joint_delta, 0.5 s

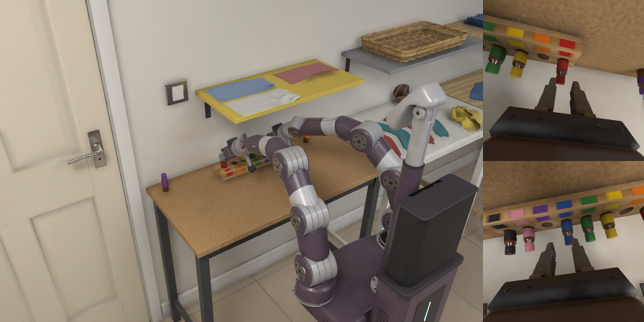R joints -15 14 25 70 -28 24 35, 652 -73 107, 77 1 -64, -1 100 1, 33. L joints -8 19 14 79 -20 20 24, 659 131 107, 77 1 -64, -1 100 0, 29. Torso joints 411. Base. Camera -606 872 1027, 71 -45 -54, -55 -84 -2

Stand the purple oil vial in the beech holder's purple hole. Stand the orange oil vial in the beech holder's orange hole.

R578478488553604454359500 L553493492519578491410505 B500500500
